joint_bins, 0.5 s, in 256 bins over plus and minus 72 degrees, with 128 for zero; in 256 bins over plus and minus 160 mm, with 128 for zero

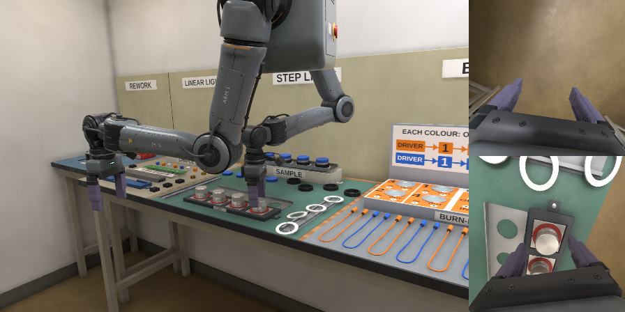R joints -24 26 -44 122 -1 -87 49, 160 -102 53, 0 -1 -100, -4 100 -1, 80. L joints 12 -3 -2 91 -11 -104 13, 500 199 132, 0 0 -100, 0 100 0, 94. Torso joints 569. Base. Camera -195 994 450, 36 -91 -21, -93 -35 -6

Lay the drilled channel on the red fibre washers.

111 105 173 134 135 124 98 137 128 128 128 128 128 128 128 255 128 128 128 128
